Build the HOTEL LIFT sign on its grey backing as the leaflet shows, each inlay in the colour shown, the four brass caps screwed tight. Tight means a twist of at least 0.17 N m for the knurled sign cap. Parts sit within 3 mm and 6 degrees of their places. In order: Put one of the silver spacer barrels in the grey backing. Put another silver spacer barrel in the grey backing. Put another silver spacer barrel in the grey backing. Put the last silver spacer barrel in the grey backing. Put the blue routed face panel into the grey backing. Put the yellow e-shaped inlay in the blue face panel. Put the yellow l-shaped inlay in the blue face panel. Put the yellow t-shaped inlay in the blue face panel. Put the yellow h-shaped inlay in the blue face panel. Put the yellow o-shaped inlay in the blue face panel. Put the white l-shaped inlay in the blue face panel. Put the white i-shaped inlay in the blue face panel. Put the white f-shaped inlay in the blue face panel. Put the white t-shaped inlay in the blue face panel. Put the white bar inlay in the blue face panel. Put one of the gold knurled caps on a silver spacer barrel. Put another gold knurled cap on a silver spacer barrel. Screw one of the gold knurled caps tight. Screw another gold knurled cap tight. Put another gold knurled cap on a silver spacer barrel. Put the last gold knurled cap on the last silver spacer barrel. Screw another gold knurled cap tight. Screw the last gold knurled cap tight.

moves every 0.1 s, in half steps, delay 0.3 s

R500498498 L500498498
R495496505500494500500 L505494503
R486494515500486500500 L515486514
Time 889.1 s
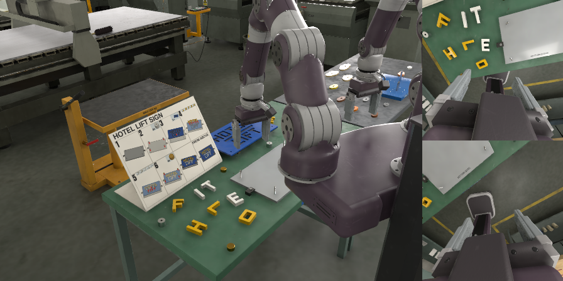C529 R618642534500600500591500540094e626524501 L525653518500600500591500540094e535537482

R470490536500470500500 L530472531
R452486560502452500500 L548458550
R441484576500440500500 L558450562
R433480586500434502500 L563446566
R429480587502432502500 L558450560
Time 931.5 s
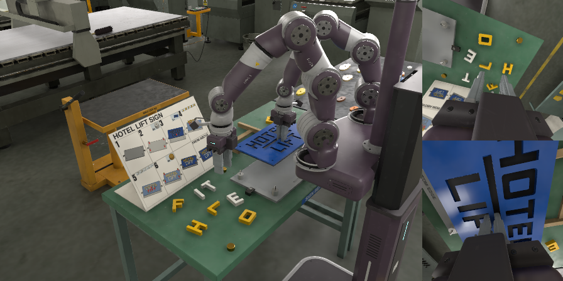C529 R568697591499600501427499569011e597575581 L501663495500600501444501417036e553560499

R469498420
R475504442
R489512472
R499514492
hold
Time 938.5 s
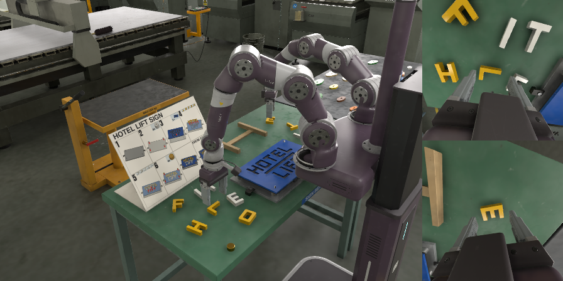C529 R565706677500600500528500596072e597608631 L493705512499600499568501573072e520583509

R502526498
R502516498
R502506500
hold
hold
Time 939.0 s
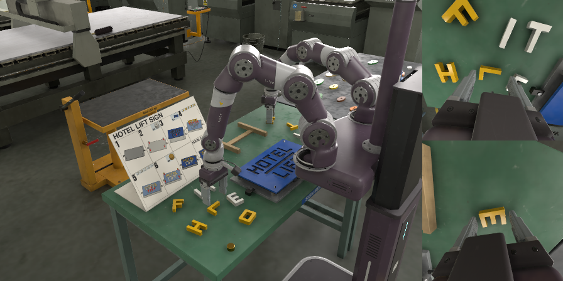C529 R565714676500600500528500596072e596613632 L493705512499600499568501573072e520583509

R502498500500500500460
R502498500500500500460
R502498498500500500460
R500498498500500500490
R500496500500500500490
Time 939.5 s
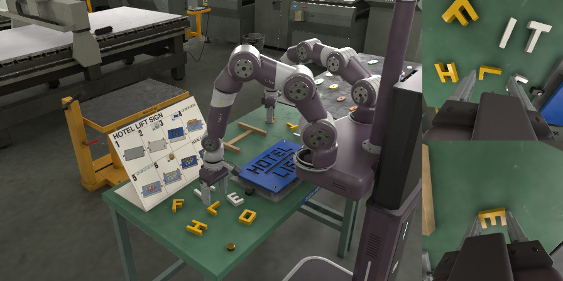C529 R565714677500600500528500596055e596613632 L493705512499600499568501573072e520583509

R502480500500500502490
R504460497
R502430487500496500500
R500412469500490498500
R497434431500478498500
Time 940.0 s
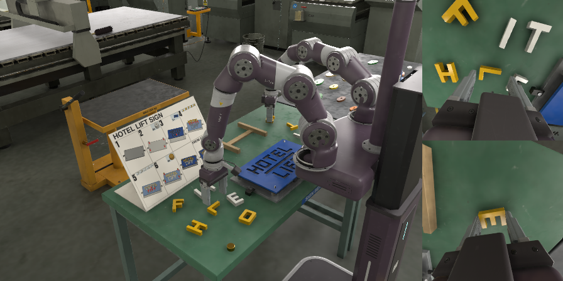C529 R565710676499600500528500596055e597610631 L493705512499600499568501573072e520583509

R497470395498466498500
R495490377498458498500
R495496375498456500500
R495498373498458500500
R497500372498458498500
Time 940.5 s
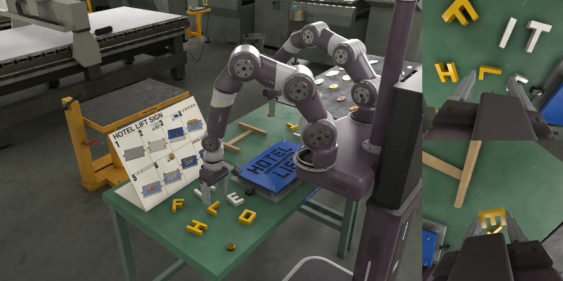C529 R564697656500600501504499600055e597591618 L493705512499600499568501573072e520583509

R497500374498456498500
R497500374498456500500
R497500372496456501500
R497500372496458499500
R495500375498458498500
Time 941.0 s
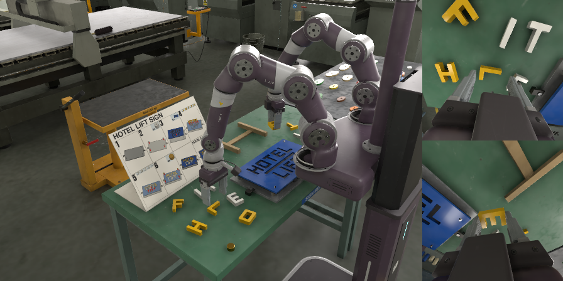C529 R562697622500600502464498593055e595582600 L493705512499600499568501573072e520583509

R496500381498460500500
R499504394496464501500
R501510418496472501500
R501516453498484500500
R501520484498494500500
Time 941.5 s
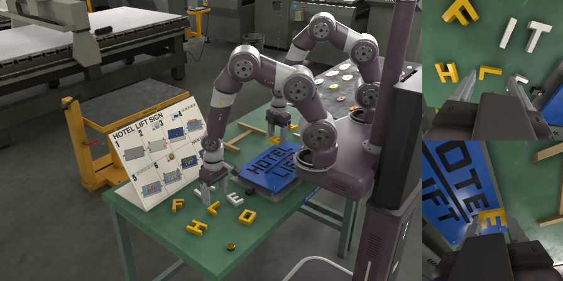C529 R561697590500600501432499573055e593578582 L493705512499600499568501573072e520583509

R502514498
hold
hold
hold
R504506497 L499516496502500500500
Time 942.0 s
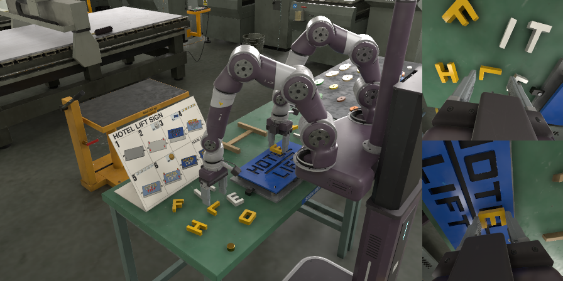C529 R560701584500600500427500568055e590580579 L493705512499600499568501573072e520583509

R503514495 L499534492
R502516498 L499538494
R504514499 L500530498500500500500
R504512499500500500500e484508503 L504514499e494512501
R502512500e490504500 L504502499e490502500
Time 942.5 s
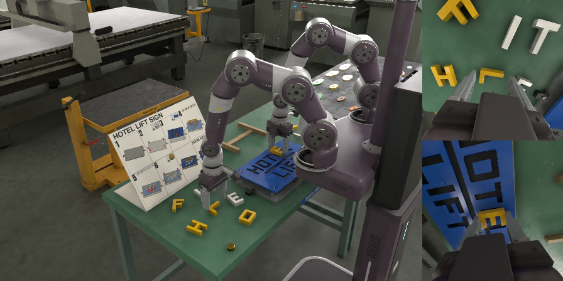C529 R560704583500600500427500568055e588582579 L492711511500600500568500573072e516588508

R502508500 L502498500
hold
hold
hold
hold
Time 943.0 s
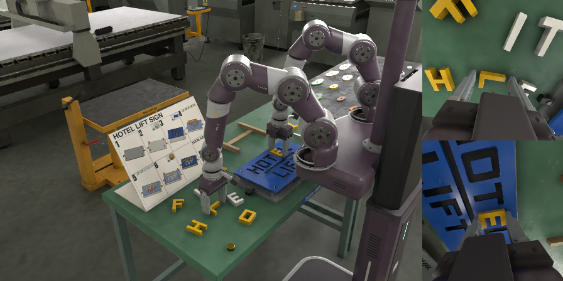C529 R561705583500600500427500568055e587584579 L492713511500600500568500573072e514590508

R502502500500500500517 L502498500500500500460
L502498500500500500460
L502498500500500500460
L502498500500500500490
L502498502500500500490
L502496502500500500490
hold
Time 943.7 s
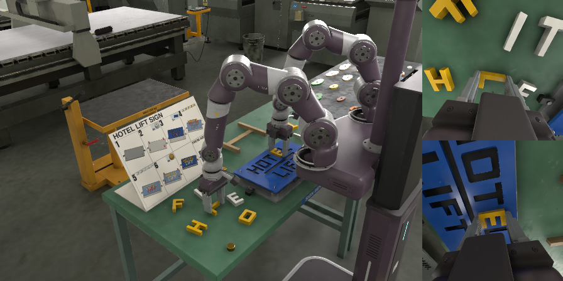C529 R561705583500600500427500568055e587584579 L492713511500600500568500573055e514590508

R504498499 L502498500
R504496499 L502496500
R502482500 L502480500
R505466507 L504458501
R517458536500504500500 L512430510500496500500
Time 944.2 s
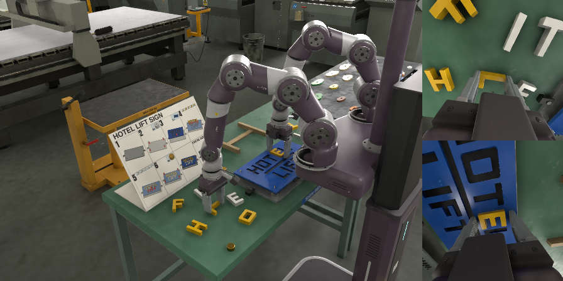C529 R561706583500600500427500568072e587584579 L492713511501600500568500573055e514590508

R527460566500508500500 L525412524500488500500
R536474595500510500500 L551434554500470500500
R543492610500512500500 L576472579500456498500
R544500614502512498500 L584494592500450498500
R544500614502512498500 L587498594502448498500
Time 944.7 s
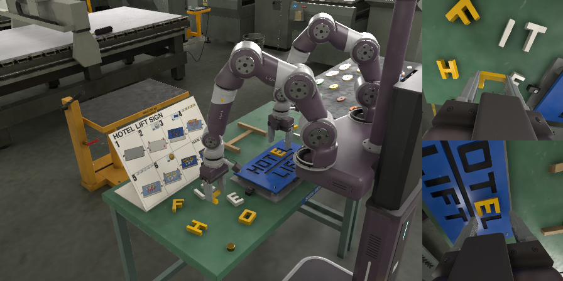C529 R564697593500600500429500571072e595577586 L496697515499600500562500578055e527576511

R544498614502512500500 L588500591504448499500
R544498614504514499500 L590500591504448499500
R546500614504514499500 L589498593502448498500
R544500616504512499500 L589498595502448498500
R542500614502512500500 L589500593504448497500
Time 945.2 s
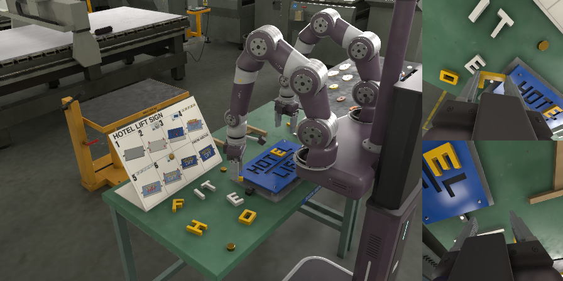C529 R575697624500600499438501578072e602579604 L518696540499600499519501598055e540573528

R540502606502512500500 L588500591504448497500
R533520581504510499500 L587500594502448500500
R521540549 L586500592502448500500
R510540522 L586500592504448497500
R503528506502502500500 L584500588504452497500
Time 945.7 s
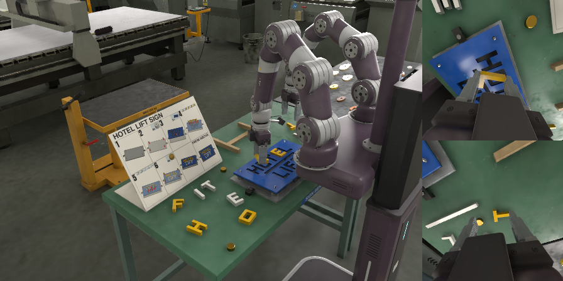C529 R586698654499600499448500585072e609586620 L542696566499600499470501595055e556574544

R500514500 L573504576504458497500
L558508560502464498500
L535516534502478498500
L514522512
L502516502
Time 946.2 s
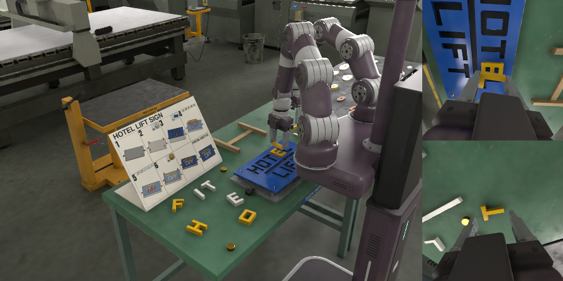C529 R588706659499600500449500586072e608591624 L564696589499600499432500573055e569580555

hold
hold
hold
hold
R499498496
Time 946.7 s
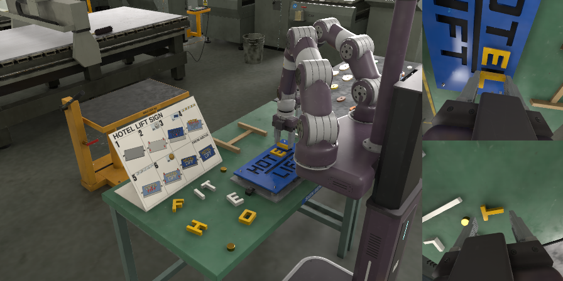C529 R588706659499600500449500586072e608591624 L567700592500600500427500569055e570582557

R497496496
R497496496
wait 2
R500508498 L499506496500498502500
R500518498 L499514494
R500528498500500498500 L501516496
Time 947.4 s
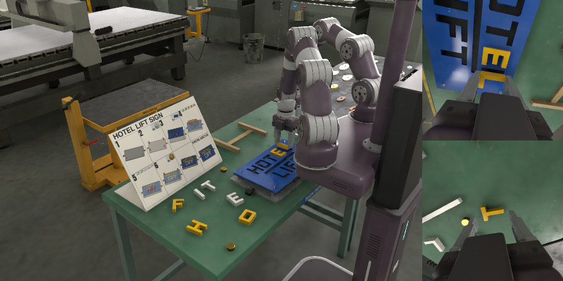C529 R588706659499600500449500586072e608591624 L567700592500600500427500569055e570582557

R500534498 L501514496502500500500
R500526498 L499512496
R501514496 L499510496
R501506496
hold
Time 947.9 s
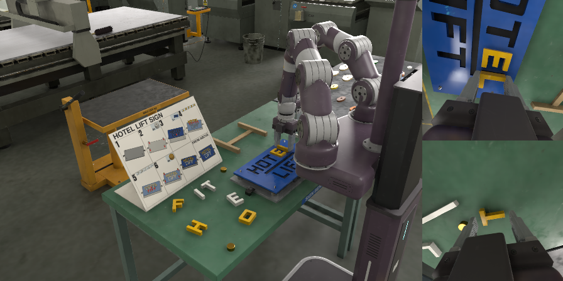C529 R588713659500600499449501586072e606597626 L567704592500600501427499568055e570585559

L500500498
hold
R500498498502500500460 L500500498500500500517
R500498498502500500460
R500498498500500500460
R500498498500500500490
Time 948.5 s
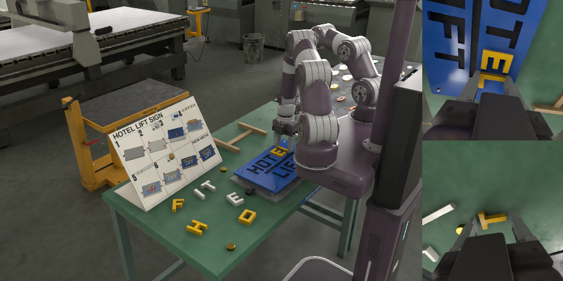C529 R588714659500600500449500586072e606597627 L567705592500600501427500568055e569586560

R502494498500500500490 L502496498
R501478496500500500490 L500482498
R499458494 L494466491
R495428485500510500500 L475458466500498500500
R488410468500526500500 L452460438500496500500
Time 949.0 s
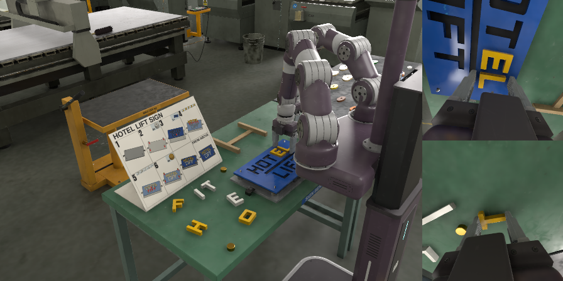C529 R588713659500600500449500586055e606596626 L567704592500600500427500568072e570585559

R471436432500558500500 L436476416500496500500
R457472398498588500500 L426492406498496500500
R450494385498600500500 L421498405498494500500
R450498383498604500500 L421498403498494502500
R451498381496604503500 L423500402498494502500
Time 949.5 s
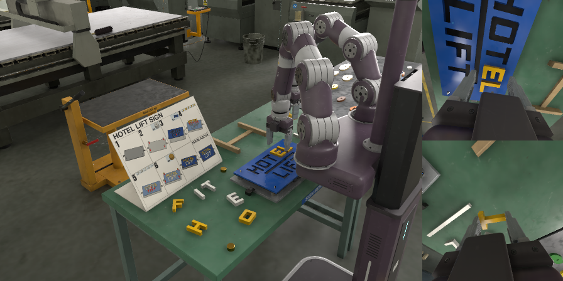C529 R583697648500600501479499598055e606582613 L555696578500600501425499566072e561575547

R451500379496604503500 L423500402
R451500381496604503500 L422498400498496500500
R451498381498604502500 L423498402498494502500
R449498381498604502500 L421500403498494502500
R452500383496604503500 L421500403498494502500
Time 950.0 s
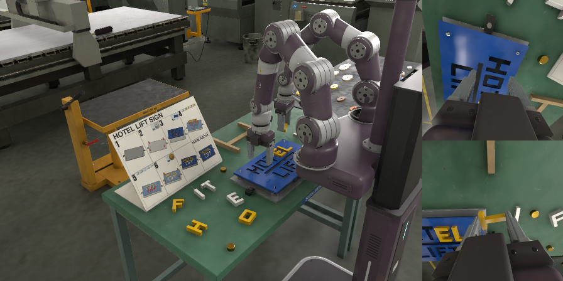C529 R570697617501600501570499571055e597579596 L533696552500600501422500563072e546572532

R452500385496602503500 L421500403496494503500
R455500388496600503500 L421500403496494503500
R465506409496590503500 L421498403
R475514433496576503500 L423498404496496501500
R487518464498556502500 L423500404496494501500
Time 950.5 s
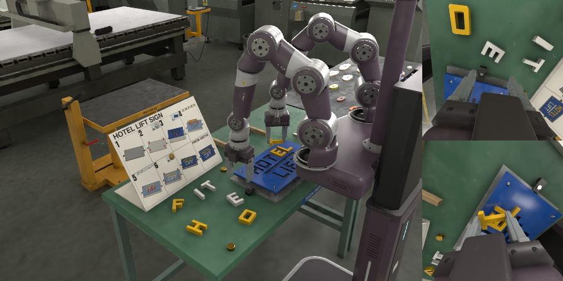C529 R556697586501600501598499482055e589579577 L511696525500600501419499558072e532573515

R498518488498538500500 L423500402496494503500
R502510498498520500500 L423498402498494502500
R502502500 L426502410498494500500
L444522429
L463540452496498503500
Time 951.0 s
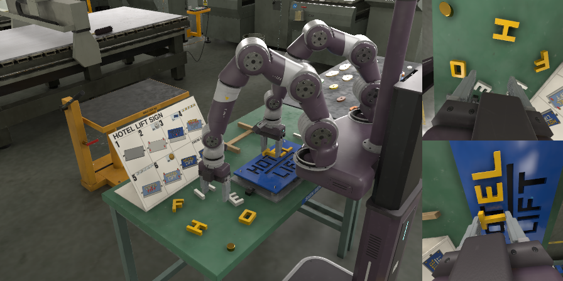C529 R551701574500600499574499433055e585583573 L490696499500600501416500554072e522578498

L481538477
L497526493
L502514500
hold
hold
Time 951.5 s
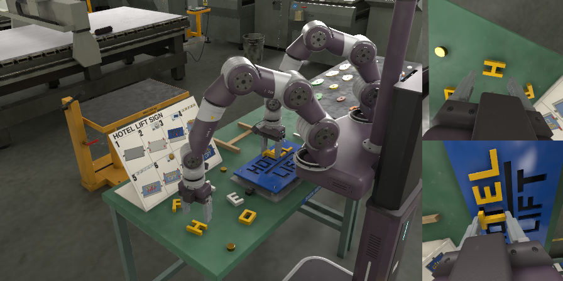C529 R551701574500600499573500432055e585583573 L478703485500600500415500552072e514587491

L502498500
hold
hold
R504498501
R505500503
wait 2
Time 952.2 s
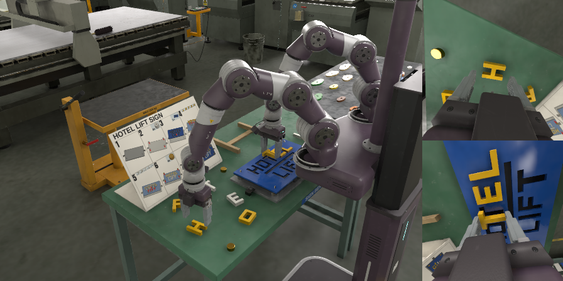C529 R552701574500600499573500432055e586583573 L478705485500600500415500552072e514588491

hold
R502506500 L500516500
R502512500502500500500 L498534498
R502514500 L498538498
R502514500 L500530500500500500500
R504512501 L502516502
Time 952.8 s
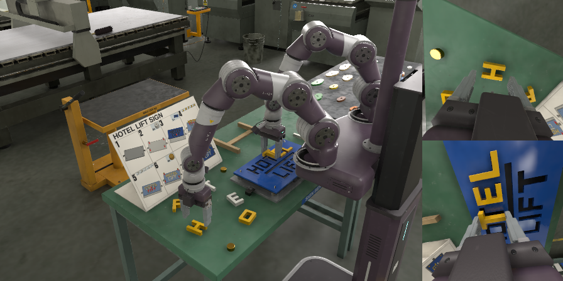C529 R552702574500600500573500432055e584584573 L478708485500600500415500552072e512591491

R504510501
R504512501
R502504500
hold
hold
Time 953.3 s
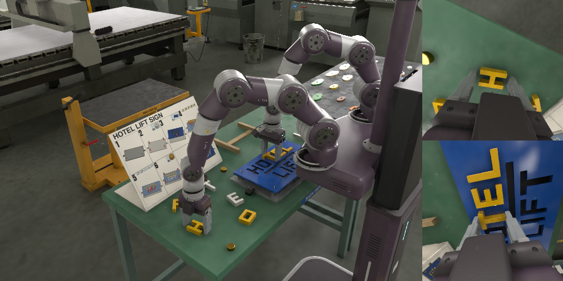C529 R552706574500600500573500432055e583586573 L478713485500600500415500552072e510595491

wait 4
R502500500500500502514 L504498501500500500460
R502500500500500502512 L504498501500500500460
L502496500500500500460
L502496500500500500490
R504488501 L502488500500500500490
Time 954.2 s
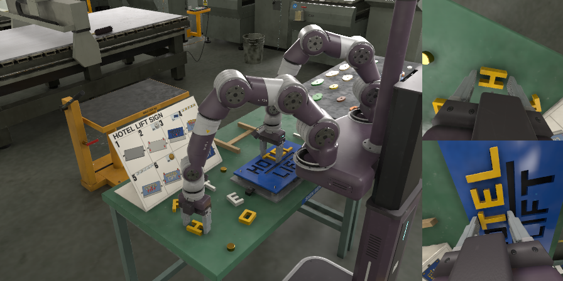C529 R552706574500600500574500432067e583586573 L478713485500600500415500552055e510594491

R504472501 L502474500500500500490
R519458513 L507448505
R543450537 L512418512
R570454560 L529418533500502500500
R589470573 L555450565500506500500
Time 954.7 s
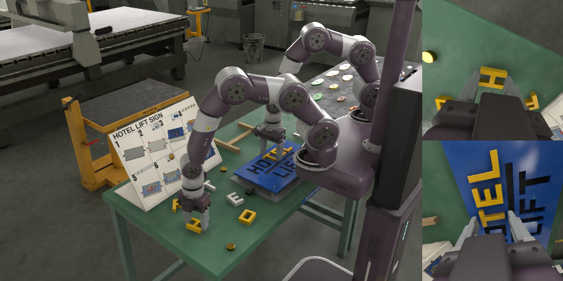C529 R553701575500600500573500432067e587582573 L478707485500600500415500552055e513590491

R594482578 L571480586500508500500
R597484582 L574494594502508500500
R597482582 L575498596502508498500
R599482581 L579498597502508498500
R599484581 L579498597502508500500
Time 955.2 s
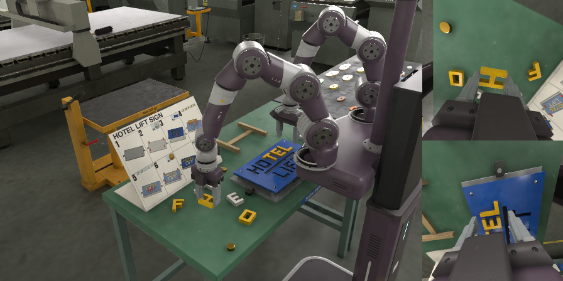C529 R575693594499600500574501432067e603572584 L492696503499600499417499556055e525577503

R598484579 L579498595502508500500
R598484579 L576498594504508497500
R599484581 L576500594504508497500
R598484579 L576500594502508498500
R599482581 L574498594502508500500
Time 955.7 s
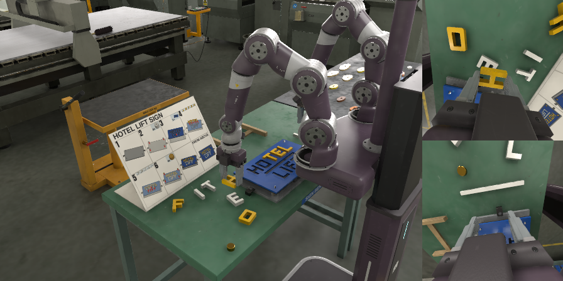C529 R601688616498600499574501432067e620567594 L512696530499600499422500562055e535573520

R598482579 L569502585504508499500
R598482579 L558506571504506497500
R588484571 L539512548
R576486561 L520520523502502498500
R557490544 L507518505
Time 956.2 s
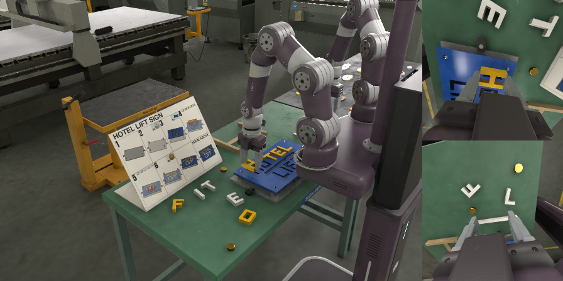C529 R627684638498600499574501432067e634567602 L531696553499600499426500568055e546574535

R538492528 L500508498
R519494515501500496500
R509496504
hold
hold
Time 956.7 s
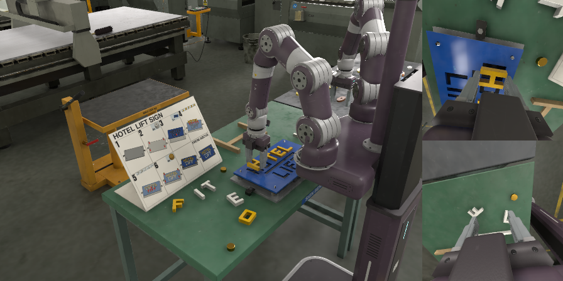C529 R640681649499600500573500432067e640569607 L533700556500600500427500568055e546576539

hold
R500498498
hold
R497498496 L500500498
L497500496
hold
R500498498
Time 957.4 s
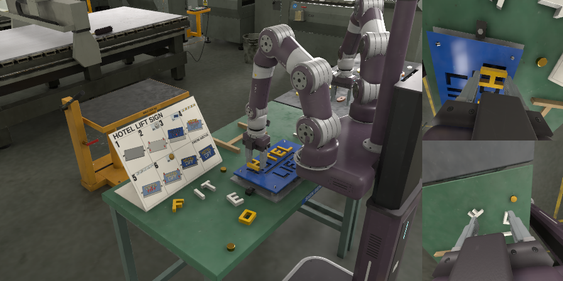C529 R640681649500600500574500432067e639569607 L533700556500600500427500568055e546576539

hold
L502500498
L500506500
L500514500500502502500
L500516500
L500514498
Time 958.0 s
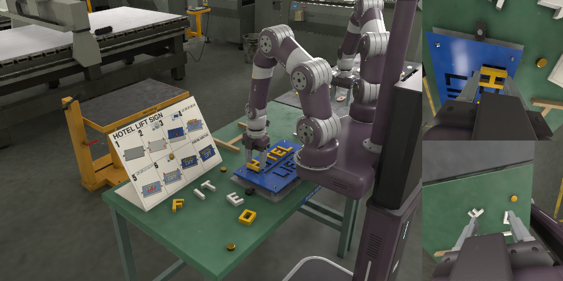C529 R640681649500600500574500432067e639569607 L533700556500600500427500568055e546577539

L500512498
L500510498
hold
hold
L502500498
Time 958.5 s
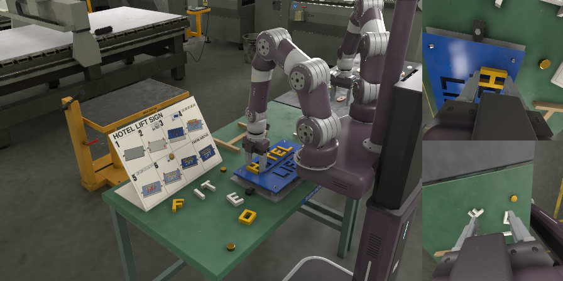C529 R640681649500600500574500432067e639569607 L533704556499600500427499569055e544580542

hold
L502500498502500500517
hold
L502500498500500500500
hold
L500496498
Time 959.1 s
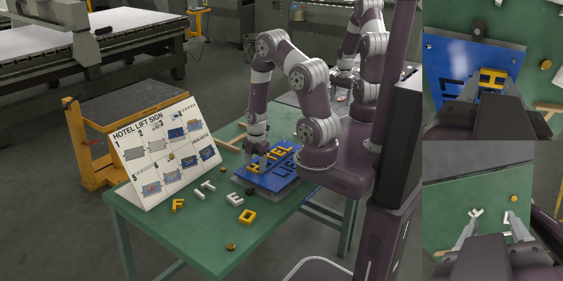C529 R640681649500600500574500432067e639569607 L533705556499600501427499569072e544580542

L500482498
L495466495500506500500
L475458476500532500500
L453462454500560500500
L434478439500582500500
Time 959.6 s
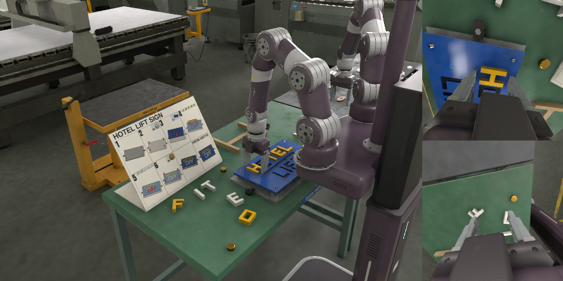C529 R640681649500600500574500432067e639569607 L533701556499600501429499570072e545578539

L424492431498594498500
L422498429498598500500
R500498498 L424500431498596500500
L433500437498584500500
L446500449498568502500
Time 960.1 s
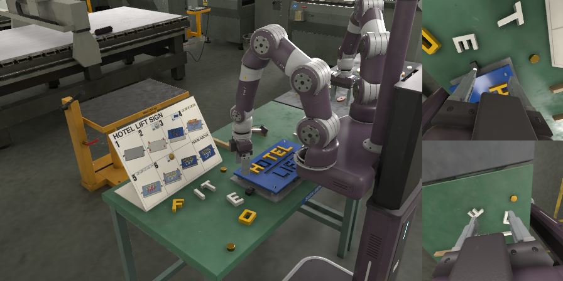C529 R640681649500600500574500432067e639569607 L515696541500600501497499600072e536574526

L463500464498546502500
L480500477498528502500
L490500490
hold
hold
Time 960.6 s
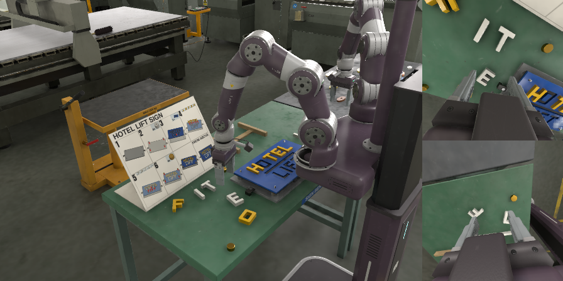C529 R640681649500600500574500432067e639568607 L502696529500600501551499586072e529576518

L502498498500500500500
hold
hold
B499500500
B492502500
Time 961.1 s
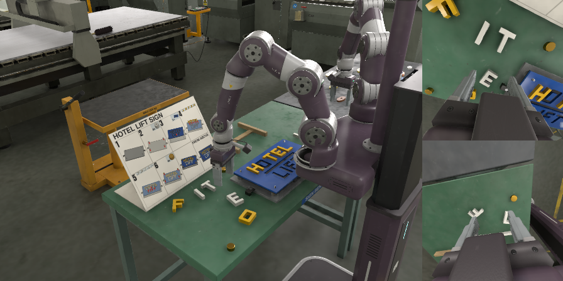C529 R640681649500600500574500432067e639568607 L502696528500600500552500585072e529576518

B478506500
B464510500
B454513500
B450515500
B450515500
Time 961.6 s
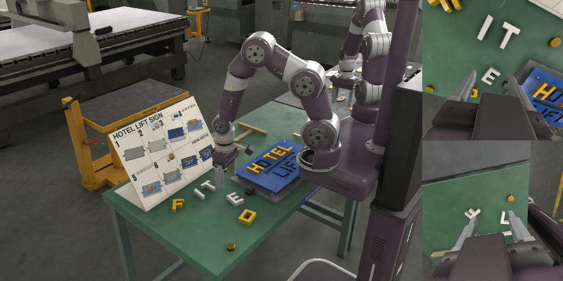C529 R644682642500600499574499432067e644568599 L506696522500600500552500585072e535576510

B455513500
B466509500
B480505500
hold
hold
